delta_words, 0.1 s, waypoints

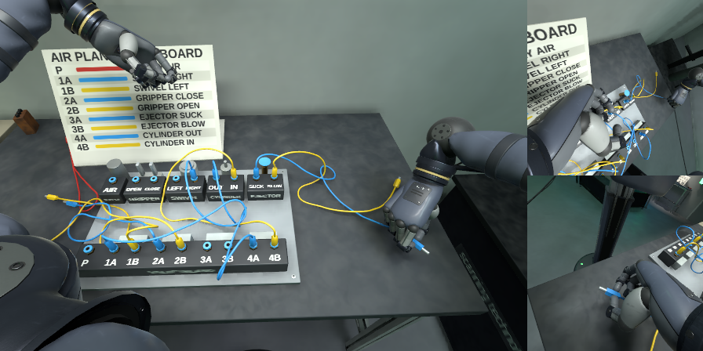R 301 486 238, 19 95 -26, -81 0 -59, 1, tips 18 34 106, 19 56 108, 6 43 67, -10 40 60, -21 39 54. L -189 250 452, 59 44 -67, -38 -58 -72, 13, tips 17 -27 107, 17 -67 107, 7 -43 74, -10 -40 66, -21 -39 60. Base. Head 26 49. Camera 526, 0 75 66, 100 0 0

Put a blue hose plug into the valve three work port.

R left 50 up 90 away 20 tipaway 13 ccw 1 tipleft 10 close 1t501510494i502491494m500501496r500501497l500501497 L left 1 down 1 near 1 tipnear 1 open 1t501501500i500500500m500499499r500500501l500500500 B500500500 E497500
